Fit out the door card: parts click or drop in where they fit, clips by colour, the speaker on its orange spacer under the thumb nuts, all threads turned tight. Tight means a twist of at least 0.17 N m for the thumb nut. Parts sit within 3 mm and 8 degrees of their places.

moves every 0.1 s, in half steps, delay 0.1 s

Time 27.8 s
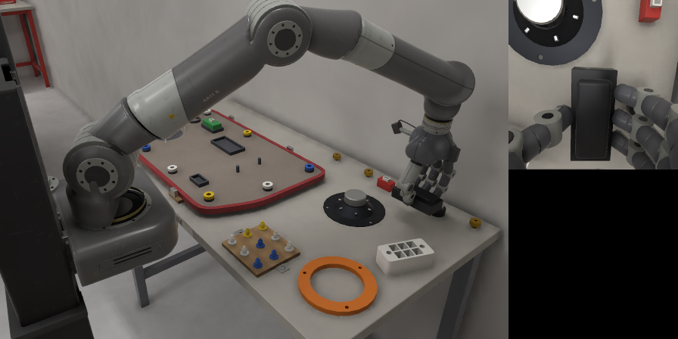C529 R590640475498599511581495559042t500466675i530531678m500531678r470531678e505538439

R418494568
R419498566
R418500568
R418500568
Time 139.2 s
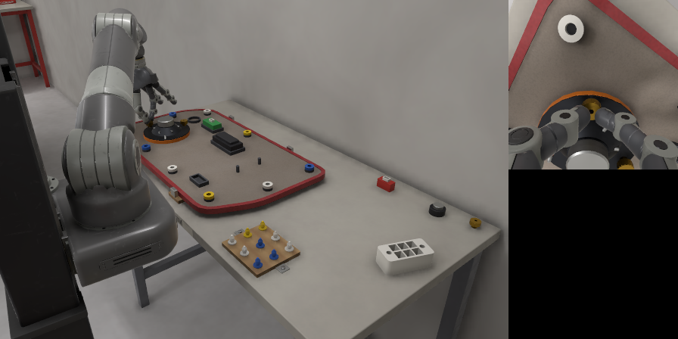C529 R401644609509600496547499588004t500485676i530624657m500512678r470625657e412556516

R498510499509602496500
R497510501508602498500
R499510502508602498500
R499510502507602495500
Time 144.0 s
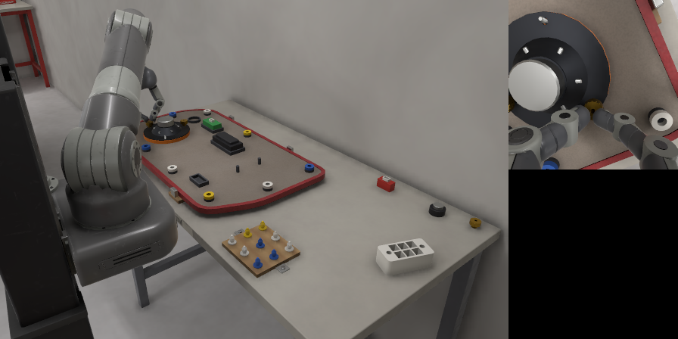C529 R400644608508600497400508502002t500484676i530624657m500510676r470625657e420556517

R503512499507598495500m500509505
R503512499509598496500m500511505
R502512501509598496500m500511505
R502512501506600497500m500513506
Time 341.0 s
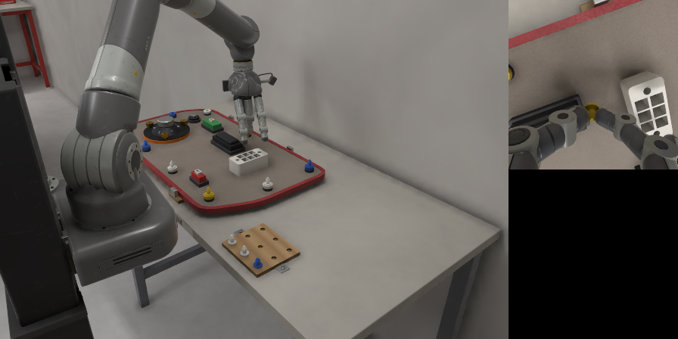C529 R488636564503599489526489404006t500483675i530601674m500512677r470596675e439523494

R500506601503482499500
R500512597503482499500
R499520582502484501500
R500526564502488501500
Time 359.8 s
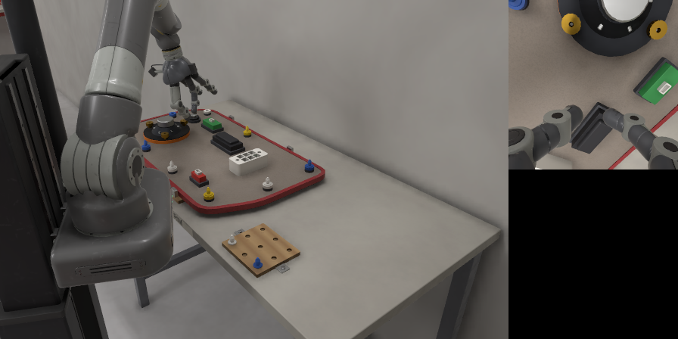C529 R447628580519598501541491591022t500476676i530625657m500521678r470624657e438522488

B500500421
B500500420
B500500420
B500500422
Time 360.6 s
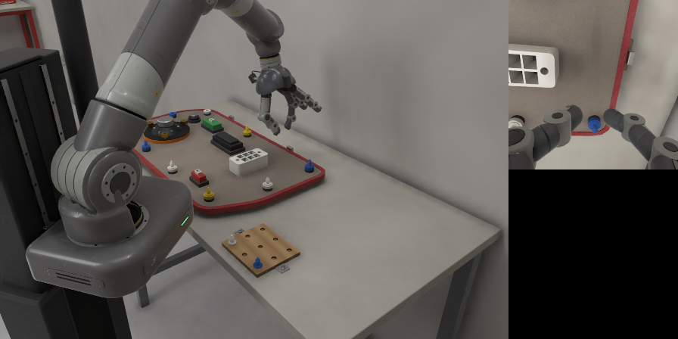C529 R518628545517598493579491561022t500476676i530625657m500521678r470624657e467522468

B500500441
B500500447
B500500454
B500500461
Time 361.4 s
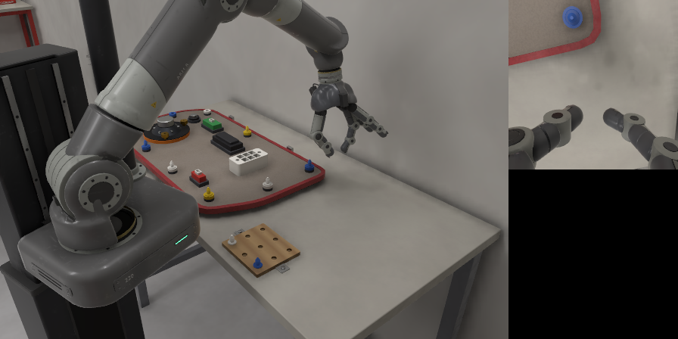C529 R550628509514598488593491536022t500476676i530625657m500521678r470624657e478522450

B496500499
B488500500
B478500500
B468500501
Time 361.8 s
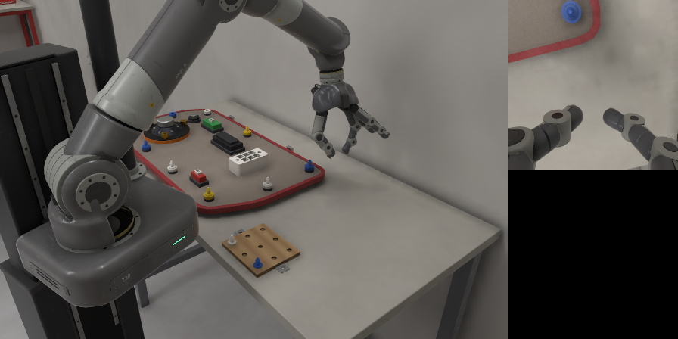C529 R549628509514598488593491534022t500476676i530625657m500521678r470624657e477522451

B459500501
B451500500
B445500499
B440500499
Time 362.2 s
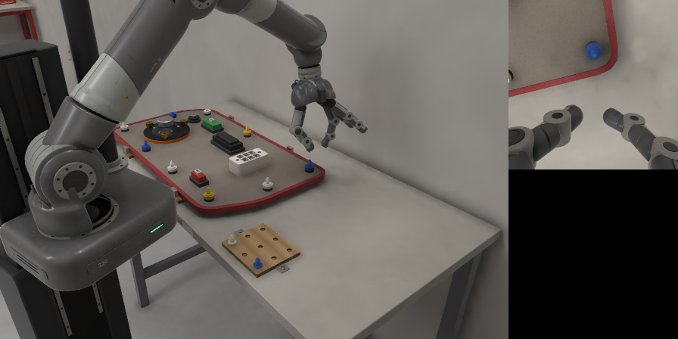C529 R534628520514598488593491535022t500476676i530625657m500521678r470624657e462522461

R500500500 B436500499
B434500500
B434500500
B436500499
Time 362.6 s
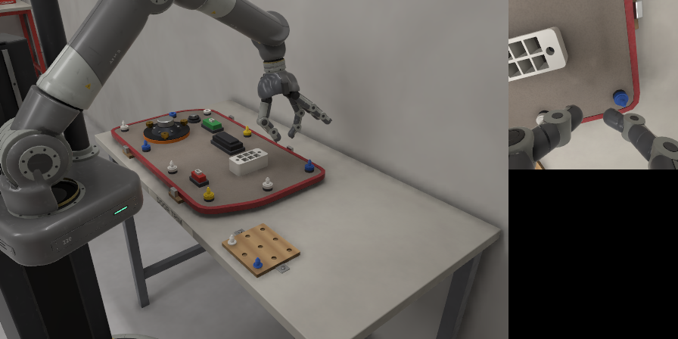C529 R512628537514598488593491534022t500476676i530625657m500521678r470624657e440522478

B439500499
B443500499
B449500499
B456500500
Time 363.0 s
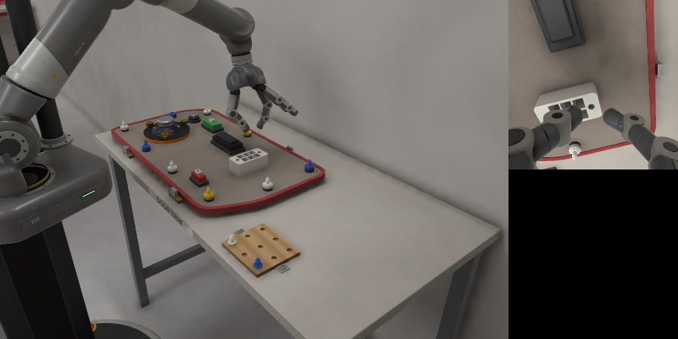C529 R490628553514598488594491534022t500476676i530625657m500521678r470624657e418522495

B464500500
B474500500
R501500498 B484500500
B494500501
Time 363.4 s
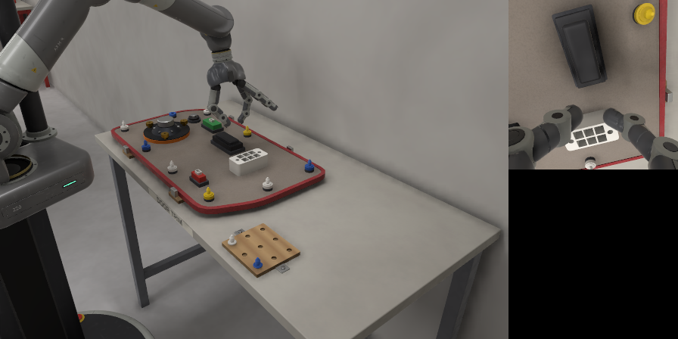C529 R477628563514598487594491534022t500476676i530625657m500521678r470624657e405522505

B499500508
B500500522
R496500502 B500500538
B500500551
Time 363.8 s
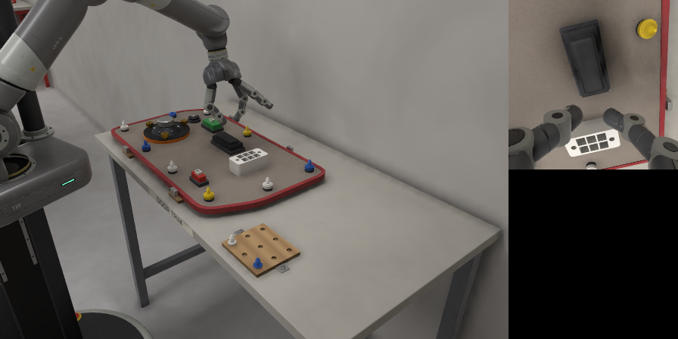C529 R474628568514598488593491537022t500476676i530625657m500521678r470624657e403522508

R498500503 B500500560
B501500565
B501500567
B500500566
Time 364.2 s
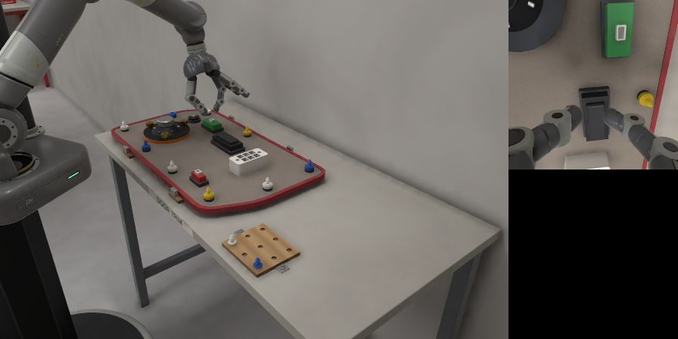C529 R455629591516598491584491553022t500476676i530625657m500521678r470624657e396522519

B500500560
B500500550
B500500537
R502498497 B500500522
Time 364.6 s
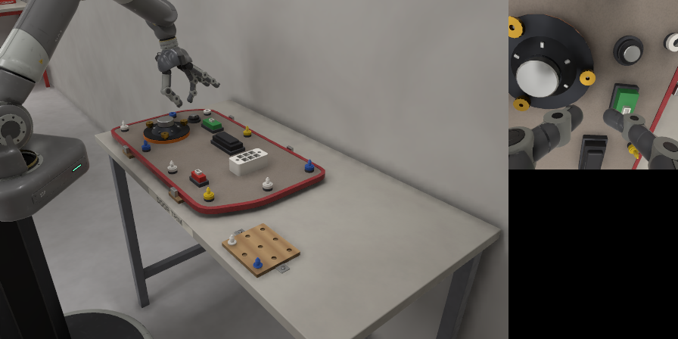C529 R431629611518598494573491568022t500476676i530625657m500521678r470624657e387522529

R502498497
R504500498
hold
R500500500
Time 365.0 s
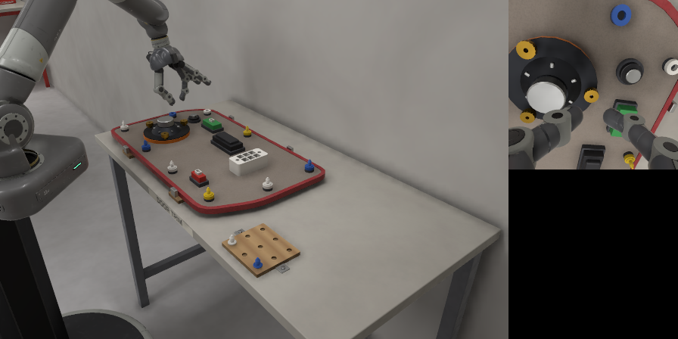C529 R426628614518598495570491570022t500476676i530625657m500521678r470624657e385522531

hold
hold
R506500485t500494500m500506500
R512502467
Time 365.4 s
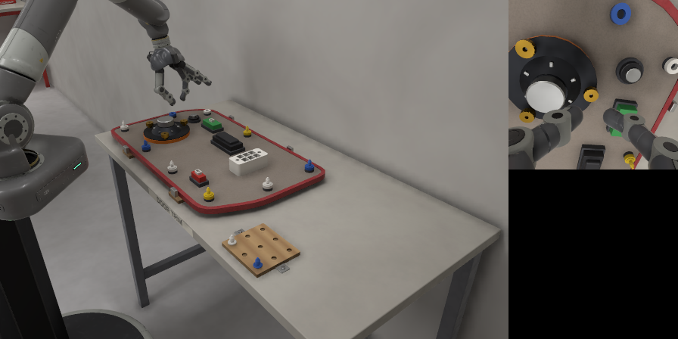C529 R427629614518598495571491570022t500476676i530625657m500522678r470624657e385522531

R519502446502500501500
R526504430
R532506415502500501500m500501500
R537508403501500503500
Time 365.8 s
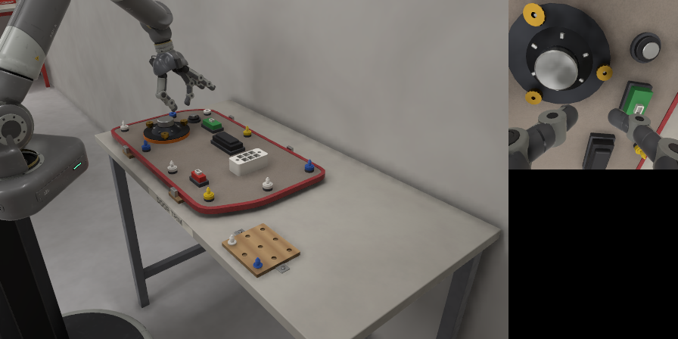C529 R432630601518598496571490570033t500470676i530625657m500527678r470624657e386517524

R539506398501498503500
R538506397502498504500
R538508397
R539508398
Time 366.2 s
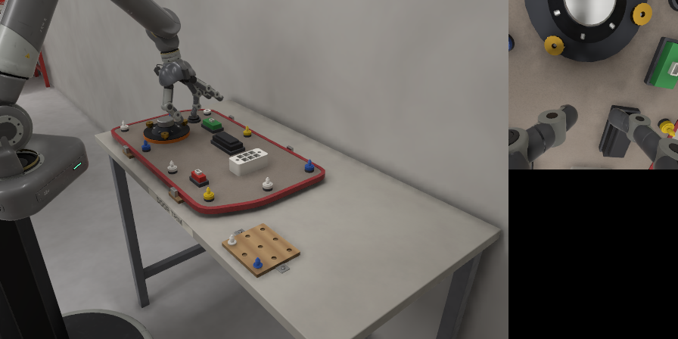C529 R440631578516599498570490571034t500470676i530625657m500528678r470624657e387510510

R539508400501500503500
R537506399
R539506395502500501500
R538508397502500501500
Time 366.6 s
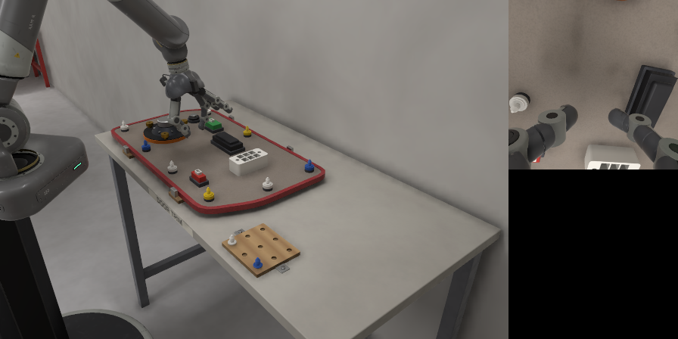C529 R449633555515599499570490571034t500470676i530625657m500528678r470624657e386505498

R539508400501500503500
R539508398501500503500
R540508396501500503500
R538508397
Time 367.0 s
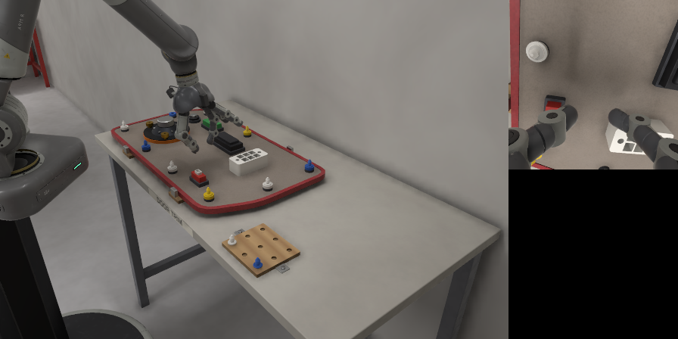C529 R457635532513599501569490571034t500470676i530625657m500528678r470624657e386503489

R538508397502500501500
R539506400502500501500
R539506398501500503500
R539508398501500503500
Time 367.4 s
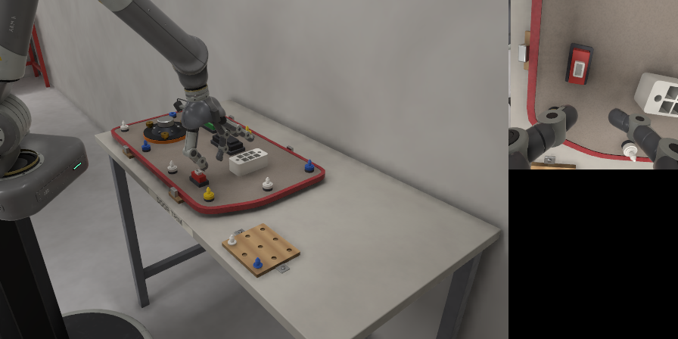C529 R466637509512599502569490571034t500470676i530625657m500528678r470624657e388503481

R539508398502500501500
R538508397502500501500
R537508399
R539508398501500503500
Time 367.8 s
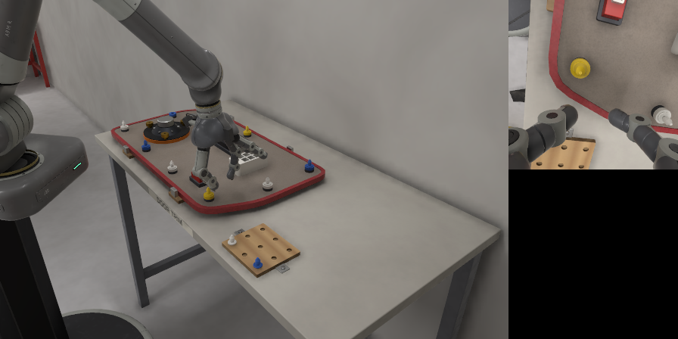C529 R474638486510599504569490572034t500470676i530625657m500528678r470624657e393504473

R539508398
R538508397502500501500
R537508399502500501500
R539508400502500501500
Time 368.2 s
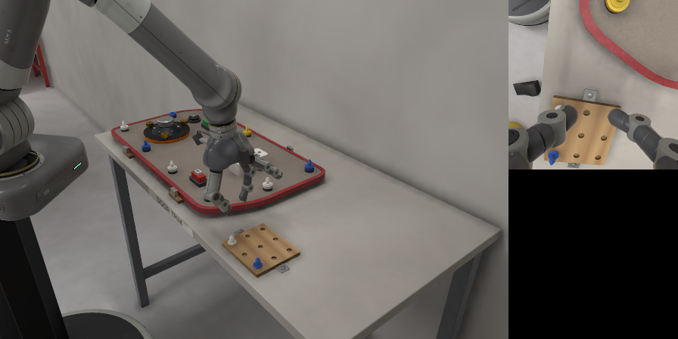C529 R483640463509599505569490572034t500470676i530625657m500528678r470624657e400508464

R539510400
R538512402502500501500
R533516413
R528520426500500500500
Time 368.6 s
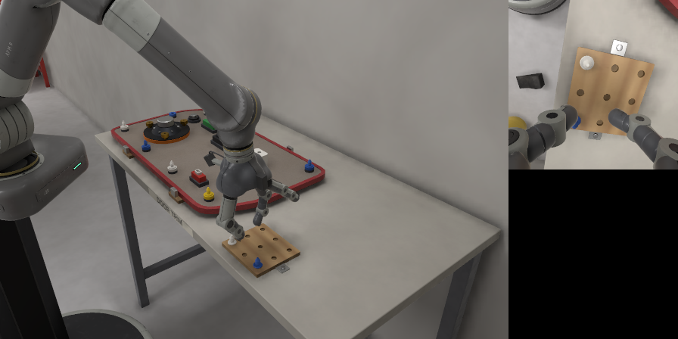C529 R491643441507599507569490572034t500470676i530625657m500528678r470624657e407515453

R519524451
R510522471500500500500
R505514487
R502504497
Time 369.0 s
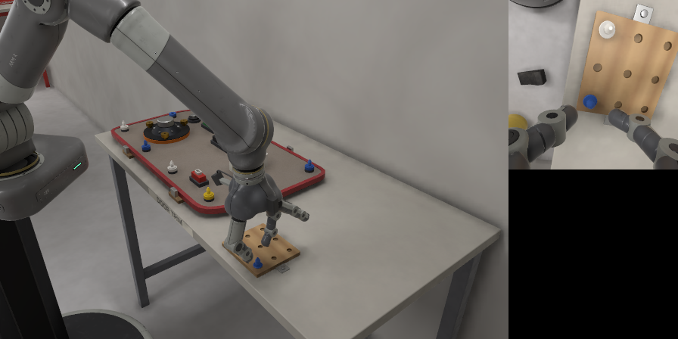C529 R495648431506599508569490572034t500470676i530625657m500528678r470624657e412521446

hold
hold
hold
hold
R499510502t500506500m500495500
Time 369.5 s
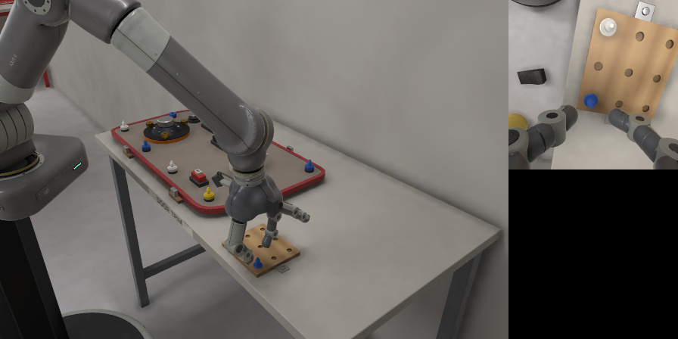C529 R495648431507599507569490572034t500470676i530625657m500528678r470624657e413521446

R499520502
R500524500t500506500m500495500
R500522500t500506500m500495500
R499518502t500506500m500495500
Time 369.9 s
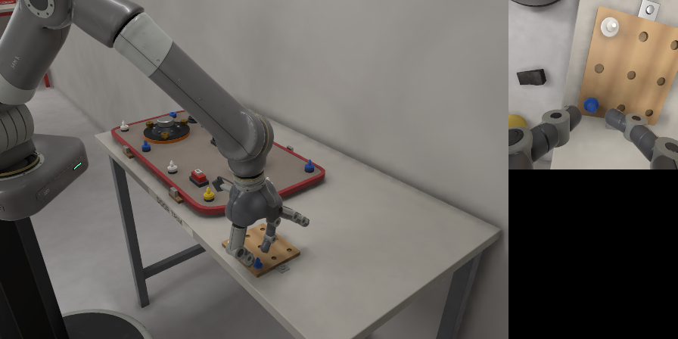C529 R495651431507599507569490572025t500475676i530625657m500523678r470624657e414523446

R500514500t500506500m500495500
R500510500t500506500m500495500
R500506500t500506500m500495500
Rt500506500m500495500
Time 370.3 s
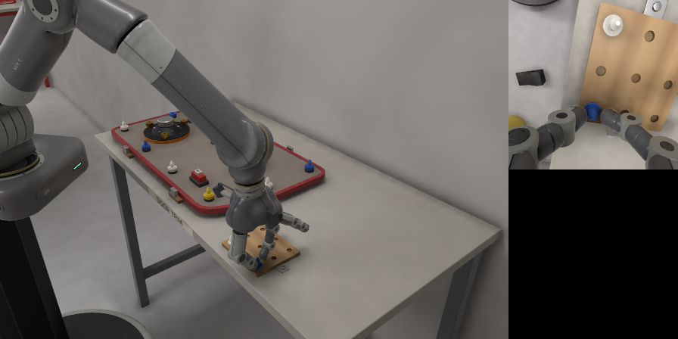C529 R495655432507599507569490572013t500482676i530625657m500518678r470624657e415524445

Rt500506500m500495500
Rt500503498i500499501m500495498
Rt500506497i500495505m500489495r500495504
Rt500509495i500493506m500483492r500493506
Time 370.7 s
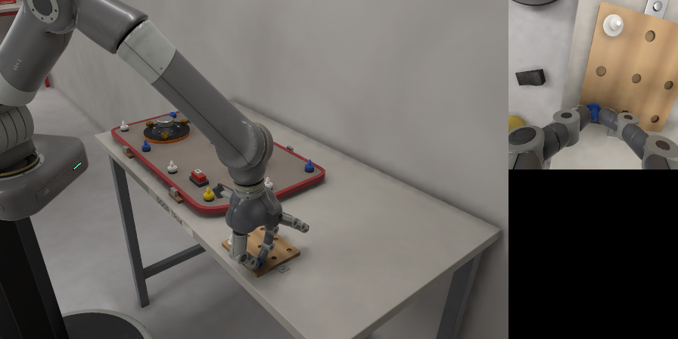C529 R495655432507599507569490572007t500485677i530625657m500516679r470624657e415524445

Rt500510495i500492506r500493506
Rt500511495i500490508m500484493r500492506
R500496500i500493505r500492506
R500484500r500492506
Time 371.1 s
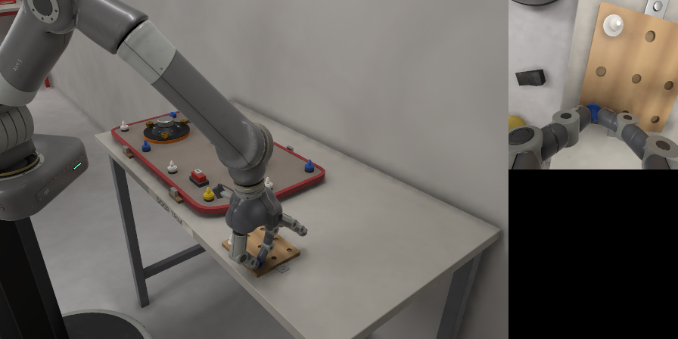C529 R495655432507599507569490572005t500486675i530613667m500514678r470617664e416524445

R499468502i500498501r500492505
R496448507i500497502r500492505
R492434518i500495503r500493504
R483428541r500493504
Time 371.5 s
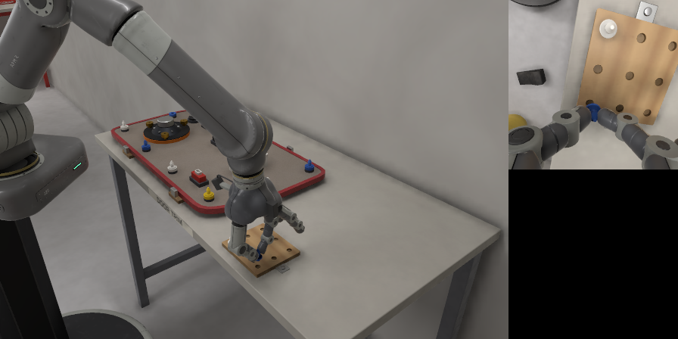C529 R495648432507599507569490572005t500486675i530608670m500514678r470606671e412521447

R474434566
R469452583t500510496i500497501r500495502
R464470595
R464486599i500497501r500497501
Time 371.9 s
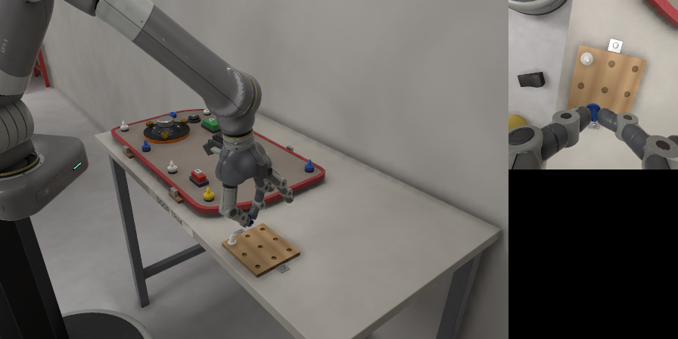C529 R489634446507599507569490572005t500486675i530603673m500514678r470600674e403512455

R461496600i500495502r500496501
R461500600i500494503
R461498600
R461498600
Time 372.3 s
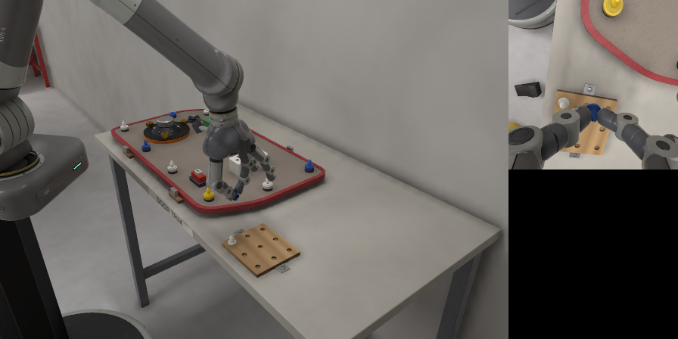C529 R481633468507599507569490572005t500486676i530598675m500514678r470594676e396506464

R461500600
R462500598
R462500598
R461500600
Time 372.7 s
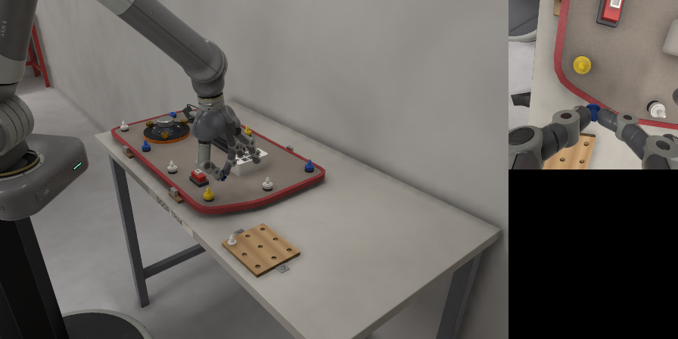C529 R472632491507600507569490572005t500486676i530596676m500514678r470594676e391503471

R461500600
R461500600
R461500600
R461500600
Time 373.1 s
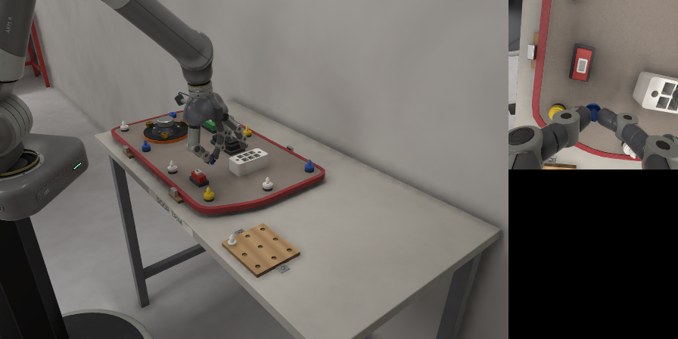C529 R464632513507600507569490572005t500486676i530596676m500514678r470594676e388502478

R461498600
R461498600
R462500598
R462502598
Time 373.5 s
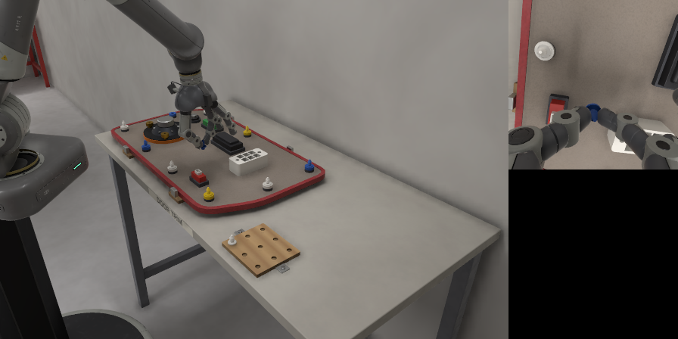C529 R455632536507600507569490572005t500486676i530596676m500514678r470594676e387503485

R461500600
R460498599
R460500599
R461500600
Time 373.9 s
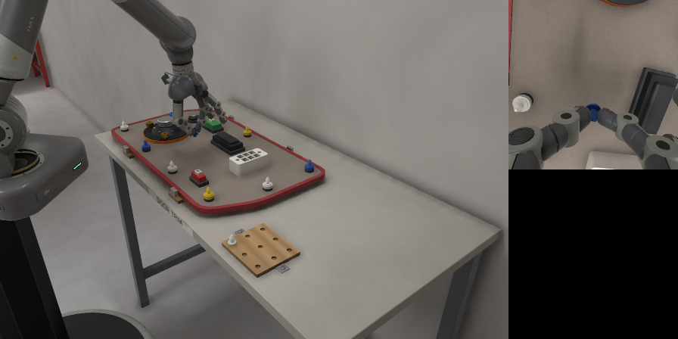C529 R447632558507600507569490572005t500486676i530596676m500514678r470594676e389505494

R461500600e502518554
R462500598
R460500599
R462500598
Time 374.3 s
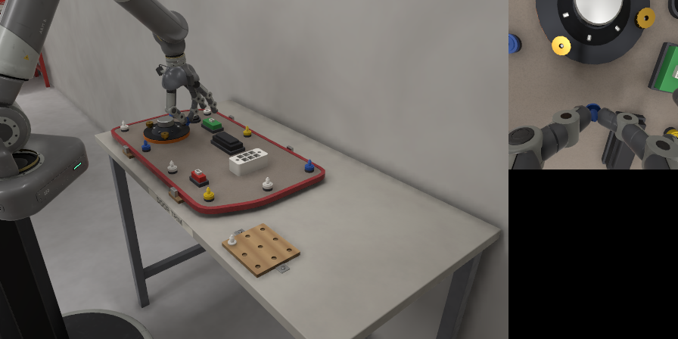C529 R438632581507600507569491572005t500486676i530596676m500514678r470594676e390509506

R462500598
R461498600
R461500600
R462502598
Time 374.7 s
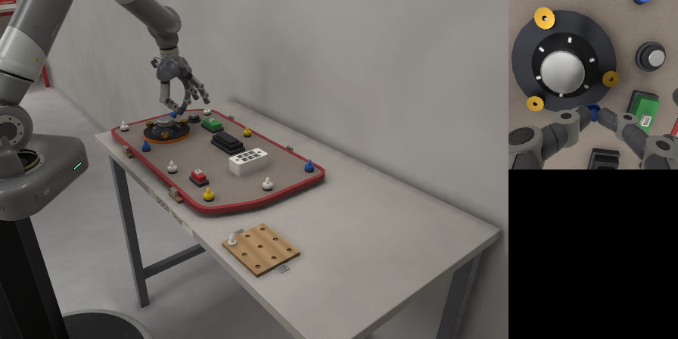C529 R430632603507600507569491572005t500486676i530596676m500514678r470594676e391516519

R461502597
R461508597
R463518594
R471532580
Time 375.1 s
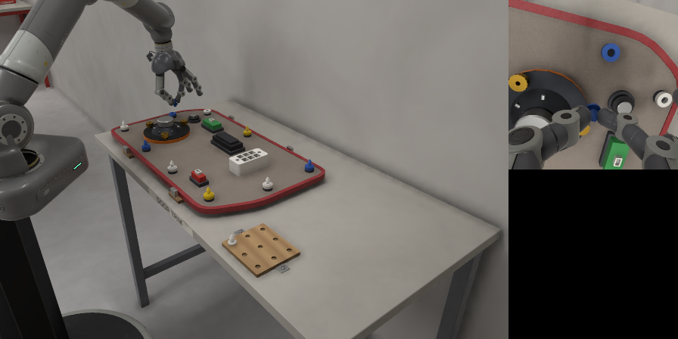C529 R421633626507600507569491572005t500486676i530596676m500514678r470594676e390527534

R477540561
R487538534
R496532516
R498518503
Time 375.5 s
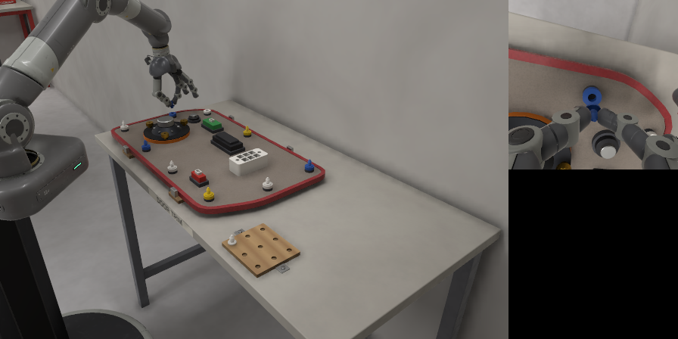C529 R416641640507600506569491572005t500486676i530596676m500514678r470594676e388539545

hold
R501500498
hold
hold
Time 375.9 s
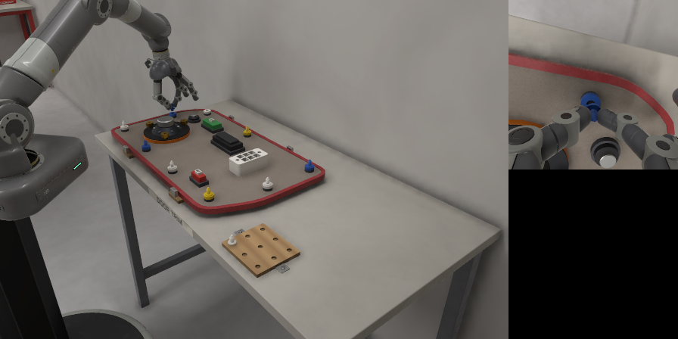C529 R416644640507599507569490572005t500486676i530596676m500514678r470594676e389540545

hold
R497504498503500499500t500516493i500501499m500475488r500503499
R497510498504500498500t500522489m500466481
R499514497502500497500r500501500
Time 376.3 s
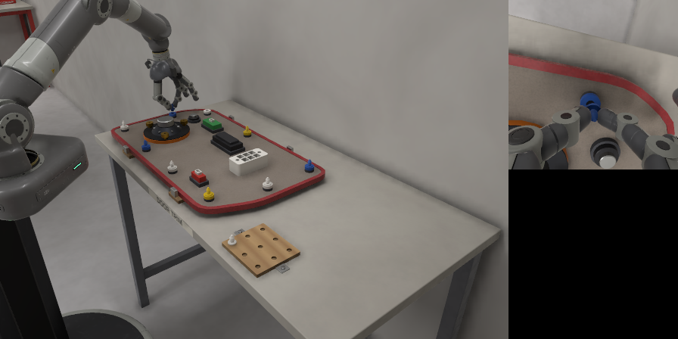C529 R415644640507599508569489572005t500486675i530596676m500514678r470594676e389539545

R499516497t500522489i500499500m500466481
R500518500
R500518500i500499501r500499501
R500518500
